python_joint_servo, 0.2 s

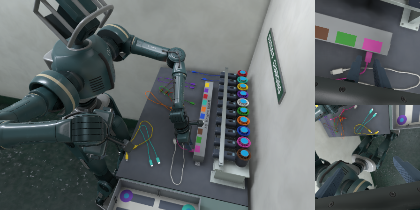R joints -26 117 41 91 -28 105 -166, 356 -313 469, -28 52 -80, 14 -81 -57, 110. L joints 81 13 -110 81 63 -65 90, 533 42 67, 33 7 -94, 20 -98 0, 26. Torso joints 461. Base. Camera 680 -649 1012, -30 65 -69, 91 41 -1
right.servo_j([-0.450, 2.047, 0.724, 1.581, -0.483, 1.828, -2.894])
right.gripper.move(0.110)
left.servo_j([1.419, 0.226, -1.927, 1.406, 1.099, -1.138, 1.579])
left.gripper.move(0.026)
torso.move(0.461)
base.move(0.000, 0.000, 0.000)

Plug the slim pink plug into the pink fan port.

right.servo_j([-0.454, 2.041, 0.721, 1.592, -0.490, 1.818, -2.896])
left.servo_j([1.491, 0.306, -1.878, 1.548, 1.132, -1.264, 1.709])
torso.move(0.466)
